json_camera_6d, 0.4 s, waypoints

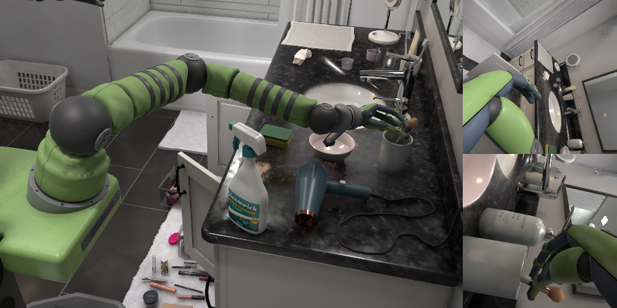R 466 -60 1291, 91 41 -1, 31 -68 66, 10, tips 15 28 147, 24 52 144, 6 53 144. L -431 -462 1423, 91 34 -24, -32 21 -92, 118, tips 15 27 141, 23 -110 144, 6 -110 144. Camera 1678, 1 -82 -58
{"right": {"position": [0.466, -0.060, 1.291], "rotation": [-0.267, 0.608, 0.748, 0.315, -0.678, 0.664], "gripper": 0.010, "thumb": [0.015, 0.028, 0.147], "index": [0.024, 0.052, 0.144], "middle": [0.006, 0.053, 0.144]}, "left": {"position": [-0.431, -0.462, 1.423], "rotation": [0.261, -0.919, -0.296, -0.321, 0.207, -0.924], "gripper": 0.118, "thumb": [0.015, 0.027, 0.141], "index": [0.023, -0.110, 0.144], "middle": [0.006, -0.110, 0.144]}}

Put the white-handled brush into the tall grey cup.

{"right": {"position": [0.466, -0.056, 1.294], "rotation": [-0.273, 0.606, 0.747, 0.317, -0.677, 0.665], "gripper": 0.000, "thumb": [0.017, 0.044, 0.146], "index": [0.022, 0.043, 0.140], "middle": [0.005, 0.047, 0.141]}, "left": {"position": [-0.431, -0.462, 1.423], "rotation": [0.260, -0.919, -0.297, -0.321, 0.208, -0.924], "gripper": 0.118, "thumb": [0.015, 0.027, 0.141], "index": [0.023, -0.110, 0.144], "middle": [0.006, -0.110, 0.144]}}
